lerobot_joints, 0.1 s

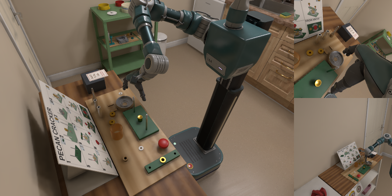R joints 112 18 -113 105 -93 101 -32, 502 -48 175, 1 1 -100, 39 -92 0, 96, tips 15 -12 123, 23 106 124, 7 106 125, -10 40 66, -21 39 60. Torso joints 719. Base. Camera 728 528 746, -32 -64 -70, -90 44 2
{"j1.pos": 112.1, "j2.pos": 17.7, "j3.pos": -113.3, "j4.pos": 104.7, "j5.pos": -92.9, "j6.pos": 101.1, "j7.pos": -31.5, "grip.pos": 100, "thumb_x.pos": 14.8, "thumb_y.pos": -12.2, "thumb_z.pos": 123.0, "index_x.pos": 23.5, "index_y.pos": 105.7, "index_z.pos": 124.0, "middle_x.pos": 6.6, "middle_y.pos": 106.0, "middle_z.pos": 125.2, "ring_x.pos": -10.2, "ring_y.pos": 40.5, "ring_z.pos": 66.3, "little_x.pos": -21.4, "little_y.pos": 38.6, "little_z.pos": 59.6, "t1.pos": 718.8, "forward.pos": 0.0, "left.pos": 0.0, "turn_left.pos": 0.0}

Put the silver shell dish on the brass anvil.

{"j1.pos": 113.3, "j2.pos": 22.4, "j3.pos": -114.3, "j4.pos": 109.8, "j5.pos": -98.5, "j6.pos": 97.3, "j7.pos": -39.6, "grip.pos": 100, "thumb_x.pos": 14.8, "thumb_y.pos": -12.5, "thumb_z.pos": 123.2, "index_x.pos": 23.4, "index_y.pos": 106.3, "index_z.pos": 124.1, "middle_x.pos": 6.6, "middle_y.pos": 106.2, "middle_z.pos": 125.2, "ring_x.pos": -10.3, "ring_y.pos": 40.6, "ring_z.pos": 65.6, "little_x.pos": -20.6, "little_y.pos": 38.6, "little_z.pos": 59.0, "t1.pos": 718.7, "forward.pos": -0.1, "left.pos": 0.1, "turn_left.pos": 0.0}
